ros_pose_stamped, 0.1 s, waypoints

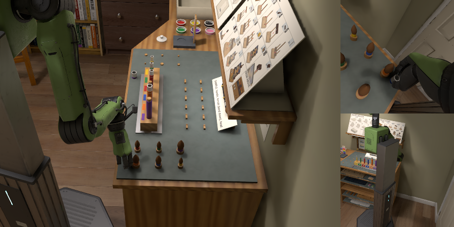R 80 -349 860, 0 0 -100, -82 -57 0, 16, tips 15 32 124, 23 63 126, 6 62 126, -10 40 65. Base. Camera -717 -719 1972, 69 18 -70, 29 -96 4
pose: {position: {x: 0.0799, y: -0.3493, z: 0.8601}, orientation: {x: 0.886, y: -0.464, z: 0.000, w: 0.001}}
gripper: {position: 0.0158}
thumb: {thumb_x: 0.0151, thumb_y: 0.0318, thumb_z: 0.1243}
index: {index_x: 0.0234, index_y: 0.0635, index_z: 0.1257}
middle: {middle_x: 0.0064, middle_y: 0.0616, middle_z: 0.1258}
ring: {ring_x: -0.0102, ring_y: 0.0404, ring_z: 0.0654}
base: {forward: 0.0000, left: 0.0000, turn_left: 0.000}

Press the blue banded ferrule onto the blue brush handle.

pose: {position: {x: 0.0798, y: -0.3494, z: 0.8602}, orientation: {x: 0.886, y: -0.464, z: 0.000, w: 0.001}}
gripper: {position: 0.0000}
thumb: {thumb_x: 0.0151, thumb_y: 0.0361, thumb_z: 0.1231}
index: {index_x: 0.0237, index_y: 0.0598, index_z: 0.1245}
middle: {middle_x: 0.0065, middle_y: 0.0578, middle_z: 0.1244}
ring: {ring_x: -0.0102, ring_y: 0.0405, ring_z: 0.0657}
base: {forward: -0.0001, left: 0.0000, turn_left: -0.001}
